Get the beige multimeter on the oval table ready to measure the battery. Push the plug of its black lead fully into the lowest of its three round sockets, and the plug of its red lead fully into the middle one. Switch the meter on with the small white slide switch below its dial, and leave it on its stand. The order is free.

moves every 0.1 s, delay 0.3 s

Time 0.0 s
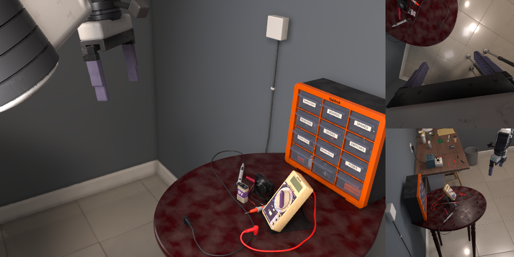C527 R466562414514599494470498405110e457522329

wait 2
R499501502501498501500
R497502504502496502500e500501499
R495504505503494504500e500500498
R492505507504492506500e500501498
R490506510505489507500e501503498
R488506512507487508500e501504497
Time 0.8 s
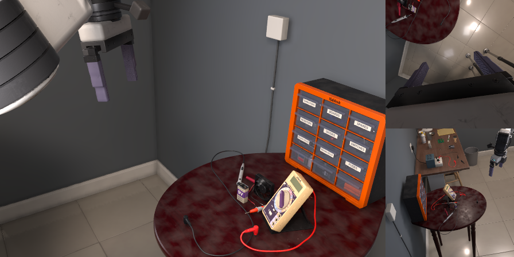C527 R465563416512599496474499403110e458522329

R486506514509485509500e501503496
R484505517511484510500e502505495
R483503519513483510500e502506495
R482501521516481510500e502507495
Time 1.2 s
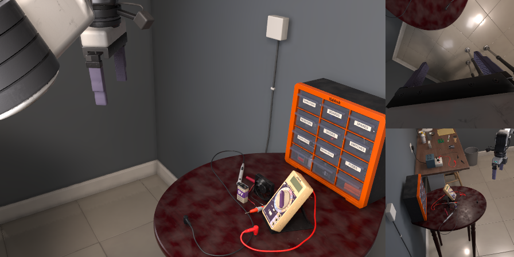C527 R460565420500600506491506401110e458523328

R481498522518481510500e501506493
R481494524521481510500e501506492
R482491525524482509500e502508492
R484487526526484507500e502509491
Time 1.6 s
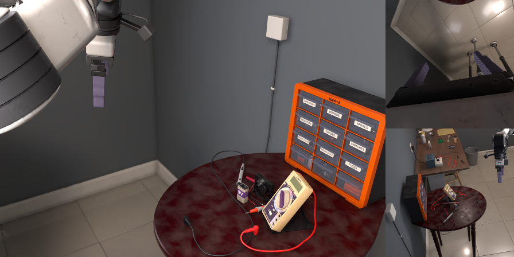C527 R452566428481595524515527405110e459525326

R488482526529486506500e501508491
R493477526531488504500e501509490
R499473526532491502500e501510490
R505471525533495499500e501510490
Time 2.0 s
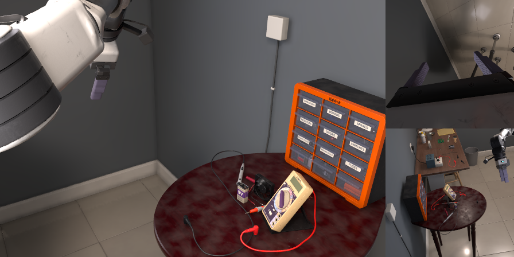C527 R444562439460578547532561427110e459528322

R514469522533500497500e501511489
R522469519532505495500e501512489
R531471516531509493500e500511489
R539474512528513491500e500511490
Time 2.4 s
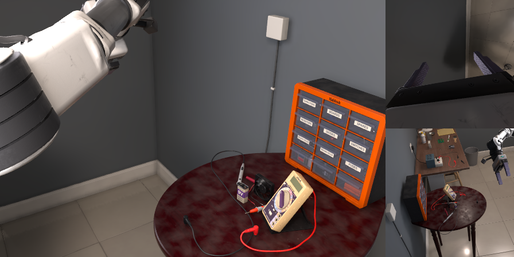C527 R444550450451547573536587468110e460532319

R547478507524518490500e500511490
R552484502520521488500e499510488
R557491496515524487500e499511489
R560499491510526488500e499512489
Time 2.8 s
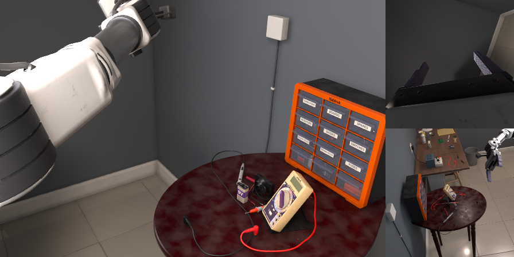C527 R459538457468514594544590501110e460537314

R562508486504527488500e499511490
R561517480498527488500e498510489
R558523476494527489500e498510490
R554531472489525491500e498509491
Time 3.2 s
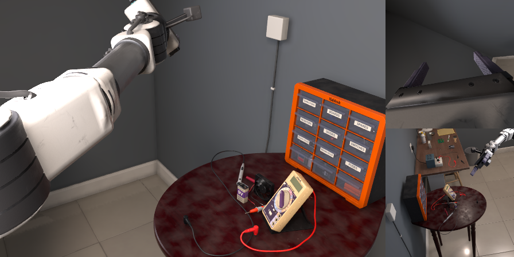C527 R484535456504497600559580500110e460541310

R548537469485523492500e498510491
R541542466481521494500e498510491
R534545464479518496500e498509492
R526547464477514498500e498509493
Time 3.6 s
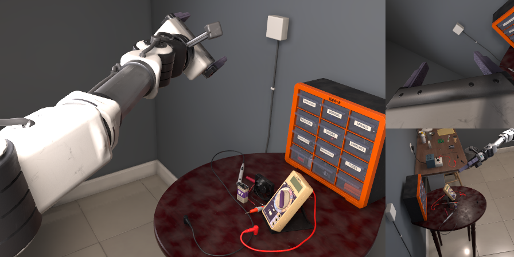C527 R509547445541505591565568467110e459545305

R520547464476511500500e498507494
R513546465476508502500e498505495
R507544467477506503500e498504495
R503541469478503504500e498505495
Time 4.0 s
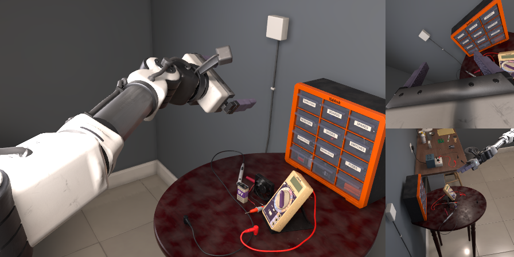C527 R523567430562528573557548433110e458550302

R500537470479501504500e498505495
R496534473481500505500e498505495
R494530476483499505500e499503498
R493525480486499505500e499503498
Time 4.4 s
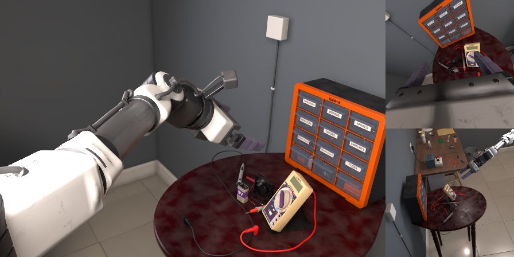C527 R526585416565552554550524417110e457552299

R493520483488498505500e499503498
R494516486490498504500e499504497
R495512489493499503500e499501498
R496508493496499502500e499500498
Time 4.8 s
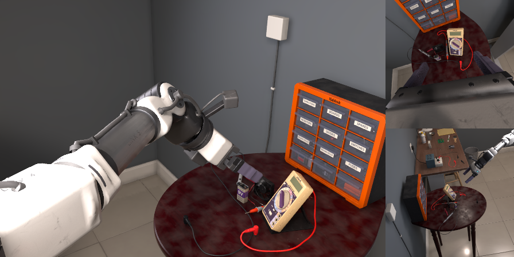C527 R524598406561568541551506414110e456554297

R498505497497499502500e500501500
R500500499
hold
hold
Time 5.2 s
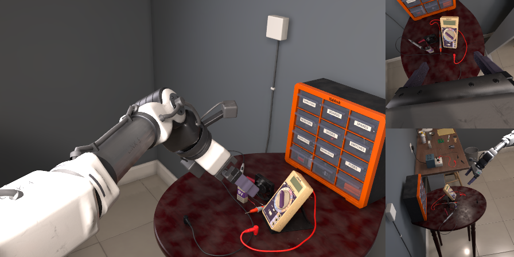C527 R522602402557574536553500415110e456556296

hold
R506510503503502497488
R513522506505504494466
R519534509508507492500
R524539510509508491460
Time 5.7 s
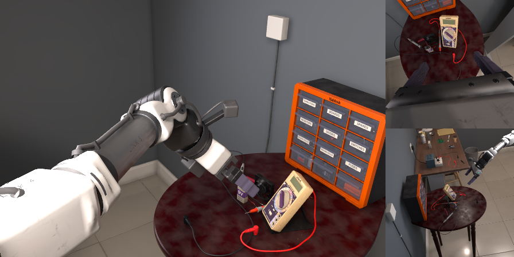C527 R522602402557575535553500415110e456555296

R525543511510508490461
R525543511510508489466
R524537511508507491500
R523529510505505494500
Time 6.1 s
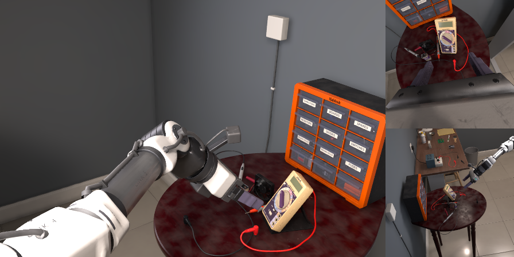C527 R530615405567564537545504411079e457570299

R521521509503502497500
R517514508
R510506505
hold
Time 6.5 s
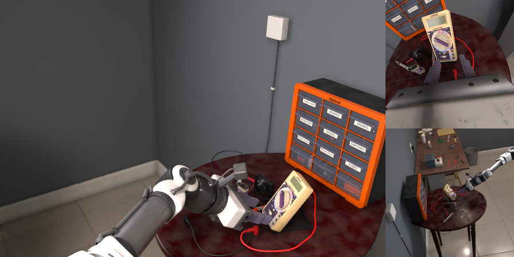C527 R540631410578551536537510408045e456589308

hold
R500500499
hold
hold
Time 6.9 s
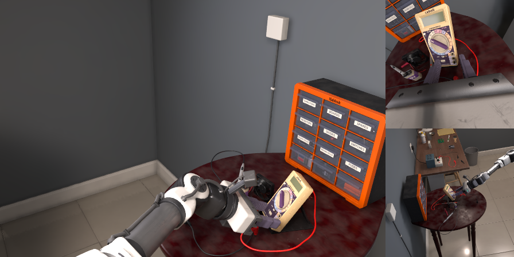C527 R545635413578550537537511408045e456591312

hold
R504502502
R508504504
R510505504
R509505504
hold
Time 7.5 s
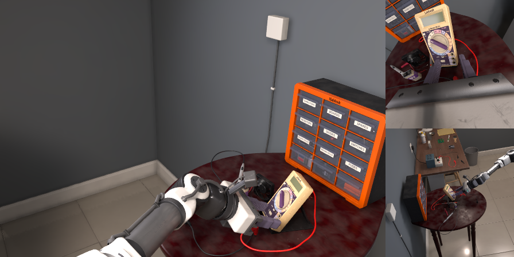C527 R546635413578550537537511408045e456591313

hold
R500500500
R500500500500500500482
hold
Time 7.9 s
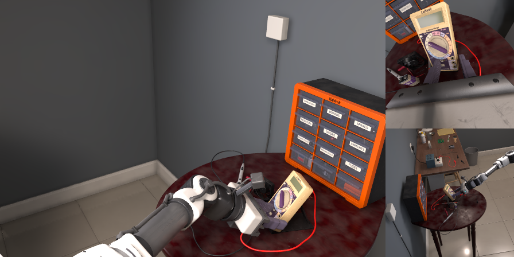C527 R549637414578550537537511408045e457591316

hold
hold
hold
hold
hold
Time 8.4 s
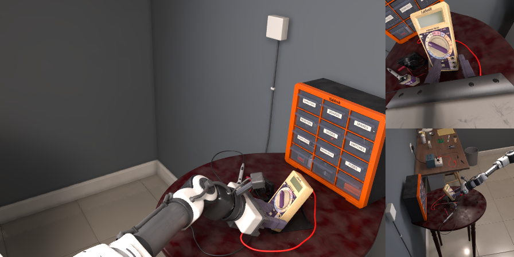C527 R549637414578550537537511408036e457591316

hold
R500500500500500500510
hold
hold
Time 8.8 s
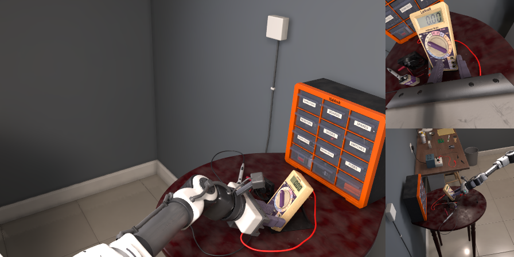C527 R549637414578550537537511408033e457591316

hold
hold
hold
hold
hold
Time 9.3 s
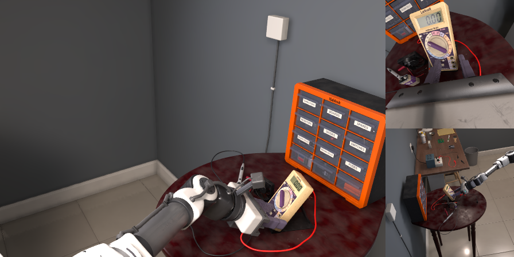C527 R549637414578550537537511408043e457591316

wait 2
R496496498
R488489495
R481484492501503502500
R476483492503507506500
R477487494504510510500
R480494497504512512500
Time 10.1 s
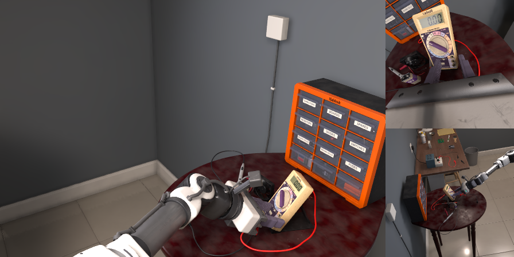C527 R547635413578550537537511408043e457590313

R484499500505513512500
R485501501505513512500
R485500501505513512500
R485500500505513513500
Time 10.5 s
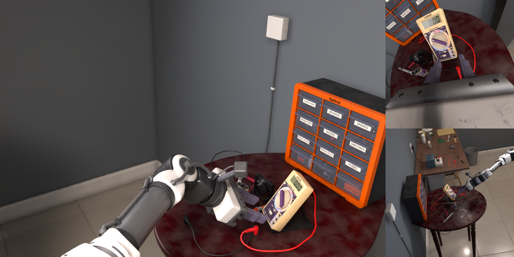C527 R537629410576559529522519404043e456589310

R484501501504513513500
R485501501504513512500
R485500501505513512500
R485500500505513512500
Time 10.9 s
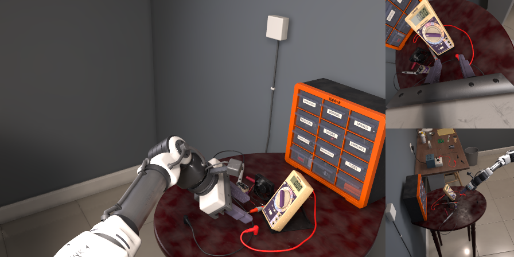C527 R530629410568570520498528404043e457590314

R484500501505512512500
R484500502505512513500
R484500501505513513500
R484500502504513512500
